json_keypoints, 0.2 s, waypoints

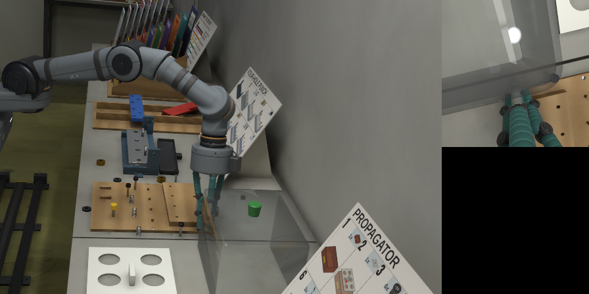R 665 -252 18, 0 -18 -98, -87 -49 9, 16. Base. Camera 396 -1597 742, 19 92 -35, 98 -16 12
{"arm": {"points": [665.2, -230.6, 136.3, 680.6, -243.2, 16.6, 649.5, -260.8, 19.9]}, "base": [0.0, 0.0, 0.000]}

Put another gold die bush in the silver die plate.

{"arm": {"points": [664.2, -227.0, 156.3, 677.0, -241.0, 36.9, 651.7, -255.8, 39.6]}, "base": [0.0, 0.2, 0.000]}
